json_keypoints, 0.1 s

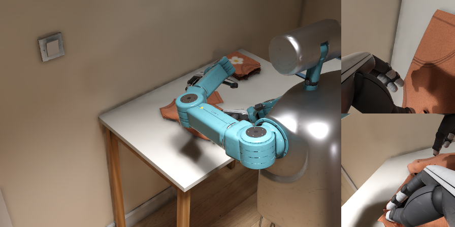R 430 49 48, 1 89 -45, 100 -1 0, 0, tips 15 38 125, 21 50 125, 5 49 126. L 637 -29 64, 20 43 -88, -91 42 0, 40, tips 15 -19 124, 21 -74 126, 4 -75 125. Base. Camera -419 1008 1097, 60 -52 -60, -66 -75 0
{"right": {"points": [429.4, -58.3, 102.0, 420.3, 48.8, 47.9, 440.3, 48.7, 48.0], "thumb": [14.6, 37.8, 125.1], "index": [21.3, 49.9, 125.2], "middle": [4.9, 49.2, 126.1]}, "left": {"points": [612.8, -80.4, 169.1, 609.1, -15.9, 63.6, 664.0, -41.3, 63.5], "thumb": [15.1, -18.8, 124.5], "index": [21.3, -73.9, 125.7], "middle": [4.3, -74.6, 125.2]}, "base": [0.0, 0.0, 0.000]}

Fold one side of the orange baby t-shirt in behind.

{"right": {"thumb": [20.9, 79.8, 101.6], "index": [18.1, 25.1, 110.8], "middle": [5.0, 33.7, 116.6]}, "left": {"points": [614.9, -64.6, 191.0, 606.5, -10.9, 79.9, 661.0, -36.6, 79.6], "thumb": [15.4, -18.1, 124.5], "index": [21.1, -74.3, 125.8], "middle": [4.3, -75.2, 125.2]}, "base": [-0.1, -0.2, 0.000]}
